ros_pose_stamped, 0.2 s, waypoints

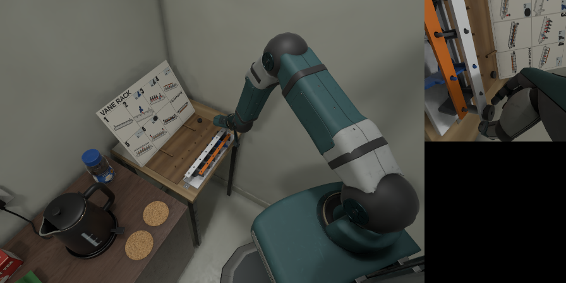R 659 50 80, 43 -44 -79, 69 73 -3, 20, tips 15 22 124, 16 71 125, 6 43 74. Base. Camera -9 342 878, 59 -20 -79, -32 -95 0
pose: {position: {x: 0.6590, y: 0.0499, z: 0.0800}, orientation: {x: 0.344, y: 0.881, z: -0.134, w: 0.297}}
gripper: {position: 0.0203}
thumb: {thumb_x: 0.0150, thumb_y: 0.0218, thumb_z: 0.1238}
index: {index_x: 0.0155, index_y: 0.0710, index_z: 0.1252}
middle: {middle_x: 0.0064, middle_y: 0.0431, middle_z: 0.0735}
base: {forward: 0.0000, left: 0.0000, turn_left: 0.000}

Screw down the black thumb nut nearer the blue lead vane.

pose: {position: {x: 0.6588, y: 0.0498, z: 0.0798}, orientation: {x: 0.345, y: 0.881, z: -0.134, w: 0.297}}
gripper: {position: 0.0146}
thumb: {thumb_x: 0.0150, thumb_y: 0.0257, thumb_z: 0.1238}
index: {index_x: 0.0155, index_y: 0.0671, index_z: 0.1252}
middle: {middle_x: 0.0064, middle_y: 0.0435, middle_z: 0.0733}
